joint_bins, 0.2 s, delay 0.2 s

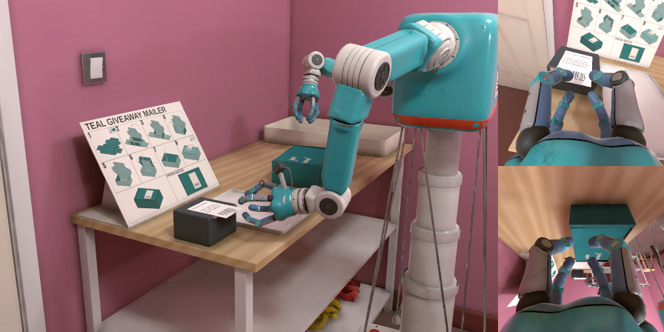R joints 46 30 -30 85 70 -93 -97, 499 -141 172, -4 43 -90, -76 58 30, 34, tips 0 -23 123, 24 0 123, 0 24 123, -24 0 123. L joints 32 86 -110 95 -75 -69 -43, 359 576 97, 98 1 -21, 18 -56 81, 36, tips 0 25 123, 25 0 123, 0 -25 123, -25 0 123. Torso joints 540. Base. Camera -198 1663 535, 44 -86 -27, -89 -45 0

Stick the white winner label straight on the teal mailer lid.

128 128 128 128 128 128 128 70 128 128 128 128 128 128 128 128 128 128 128 128 123 118 128 106 119 118 127 73 128 128 128 128 128 128 128 128 128 128 128 128 128 128 128 128
